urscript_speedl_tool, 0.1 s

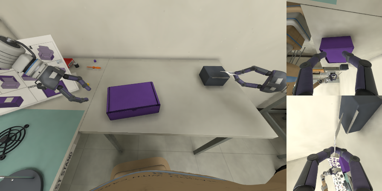R 447 317 389, -69 21 69, -1 95 -31, 0, tips 0 -6 145, 0 6 145. L -241 332 284, 57 82 8, -14 0 99, 41, tips 0 29 146, 0 -29 147. Base. Head -9 50. Camera 1272, 0 77 63, 100 0 0

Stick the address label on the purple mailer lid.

speedl(in_tool([0.000, 0.000, 0.000, 0.00, 0.00, 0.00]), a=5) # right
rq_move(255) # right
set_thumb([0.000, 0.000, 0.000]) # right
set_index([0.000, 0.000, 0.000]) # right
speedl(in_tool([0.000, 0.000, 0.000, 0.00, 0.00, 0.00]), a=5) # left
rq_move(172) # left
set_thumb([0.000, 0.000, 0.000]) # left
set_index([0.000, 0.000, 0.000]) # left
set_base([0.000, 0.000, -0.01])
set_head([0.00, 0.00])
